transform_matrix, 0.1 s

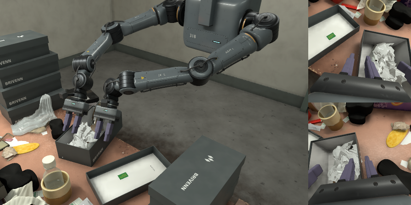R 739 -203 76, 58 25 -78, 40 -91 0, 32. L 679 -68 76, 58 26 -78, 40 -92 0, 33. Base. Camera 1142 624 729, -64 -57 -51, -68 74 2
right matrix: 0.710 0.404 0.577 0.739 0.314 -0.915 0.254 -0.203 0.630 0.001 -0.776 0.076; gripper: 0.032
left matrix: 0.711 0.402 0.577 0.679 0.310 -0.916 0.255 -0.068 0.631 -0.002 -0.776 0.076; gripper: 0.033
base: 0.000 0.000 0.000

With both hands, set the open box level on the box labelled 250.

right matrix: 0.709 0.403 0.578 0.740 0.314 -0.915 0.253 -0.203 0.631 0.002 -0.776 0.072
left matrix: 0.711 0.401 0.577 0.679 0.311 -0.916 0.254 -0.068 0.631 -0.001 -0.776 0.072
